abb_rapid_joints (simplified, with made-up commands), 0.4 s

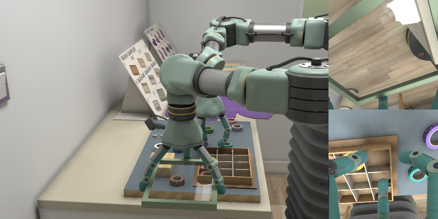R joints 91 23 -102 105 -120 94 5, 461 -67 76, 0 0 -100, -66 -75 0, 53, tips 0 -35 147, 29 17 146, -30 17 147. L joints 94 45 -95 92 -121 106 -83, 537 279 134, 0 0 -100, -10 -100 0, 142, tips 0 92 139, 82 -48 138, -82 -48 138. Torso joints 344. Base. Camera 529 1103 578, 5 -95 -32, -100 -4 -4
T_ROB_R: MoveAbsJ [91.3,23.2,-101.9,105.1,-120.2,94.0,4.9], v10, fine, tool0;
T_ROB_R: g_MoveTo 52.6;
T_ROB_R: Set_thumb [0.0,-34.7,146.6];
T_ROB_R: Set_index [29.3,17.2,146.4];
T_ROB_R: Set_middle [-29.6,17.0,146.5];
T_ROB_L: MoveAbsJ [93.9,45.5,-95.2,91.6,-121.1,106.1,-83.4], v10, fine, tool0;
T_ROB_L: g_MoveTo 142.1;
T_ROB_L: Set_thumb [0.0,92.4,139.5];
T_ROB_L: Set_index [81.9,-47.8,138.1];
T_ROB_L: Set_middle [-82.3,-47.8,138.2];
Set_torso [344.2];
Set_base [0.0,0.0,0.0];

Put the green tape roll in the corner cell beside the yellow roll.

T_ROB_R: MoveAbsJ [92.9,37.3,-104.4,111.5,-120.2,92.4,-2.1], v300, fine, tool0;
T_ROB_R: g_MoveTo 52.8;
T_ROB_R: Set_thumb [0.0,-34.2,146.5];
T_ROB_R: Set_index [30.0,17.1,146.3];
T_ROB_R: Set_middle [-29.3,16.8,146.4];
T_ROB_L: Set_thumb [0.0,89.5,140.9];
T_ROB_L: Set_index [76.4,-45.1,141.8];
T_ROB_L: Set_middle [-76.0,-45.6,141.4];
